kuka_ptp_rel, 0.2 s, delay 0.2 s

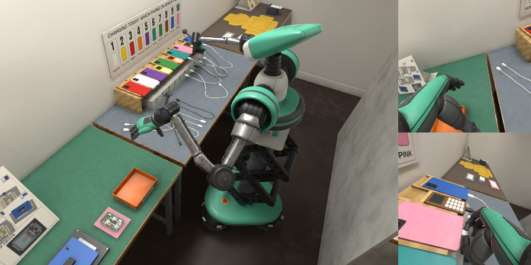R joints 93 42 -91 57 48 -87 124, 663 -458 111, 31 -7 -95, -17 -98 1, 0, tips 12 36 105, 19 57 107, 7 45 63, -10 43 56, -22 42 51. L joints 5 54 33 124 53 -96 36, 433 428 204, 8 -16 -98, -91 -42 0, 96, tips 15 12 123, 21 -106 124, 4 -106 125, -13 -107 122, -28 -104 102. Torso joints 229. Base. Camera -71 1033 1014, 28 -64 -72, -89 -46 6

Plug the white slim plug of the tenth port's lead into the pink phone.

R: PTP_REL {A1 -0.45, A2 1.82, A3 0.29, A4 3.44, A5 -1.34, A6 1.16, A7 3.10}
R: GRIP(0.0)
L: PTP_REL {A1 -0.01, A2 -0.03, A3 -0.03, A4 -0.30, A5 0.01, A6 0.17, A7 -0.20}
